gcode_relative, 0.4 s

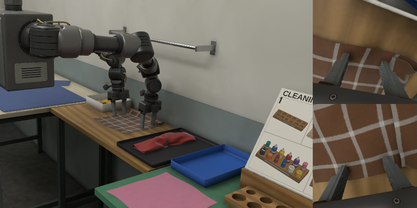R 621 -124 18, -2 11 -99, 99 11 0, 61. L 600 97 18, 1 -11 -99, 100 9 0, 54. Base. Camera -405 -1454 598, 60 75 -27, 79 -62 5

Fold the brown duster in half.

T1 G91 G1 X0.3 Y0.0 Z-1.7
T2 G91 G1 X0.1 Y-0.1 Z-1.9
